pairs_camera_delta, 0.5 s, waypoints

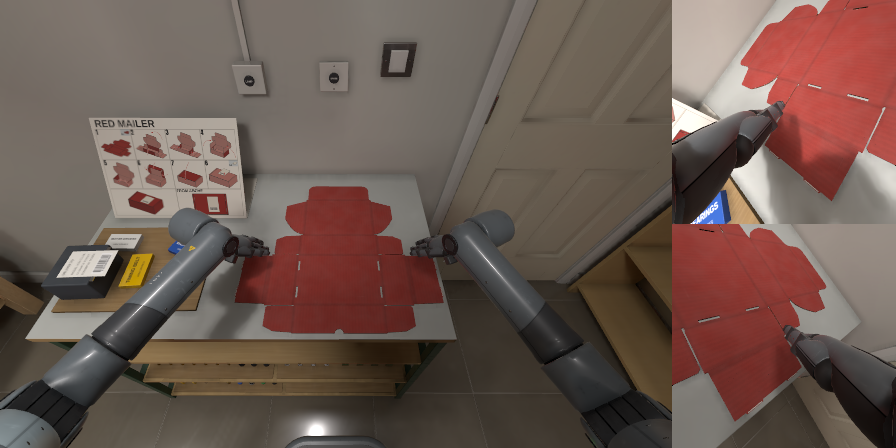R 273 125 781, 12 82 56, -40 -48 78, 27, tips 58 103 74, 33 140 100, 6 153 101, -22 144 97. L -252 124 783, -12 82 56, -41 47 -78, 27, tips 58 -103 74, 33 -140 100, 6 -153 101, -22 -144 97. Base. Head 0 50. Camera 1516, 0 -64 -76

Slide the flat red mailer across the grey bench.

R: position x=+0 y=+9 z=+8 grip=-1 thumb thumb_x=+0 thumb_y=+1 thumb_z=+0 index index_x=+0 index_y=+3 index_z=-4 middle middle_x=+0 middle_y=+0 middle_z=+0 ring ring_x=+0 ring_y=+0 ring_z=+0 | L: position x=-2 y=+9 z=+8 grip=-1 thumb thumb_x=+0 thumb_y=-1 thumb_z=+0 index index_x=+1 index_y=-3 index_z=-4 ring ring_x=+0 ring_y=+0 ring_z=+0 | base forward=+0 left=+0 turn_left=-0.1 | head pan=-0.1 tilt=-0.1
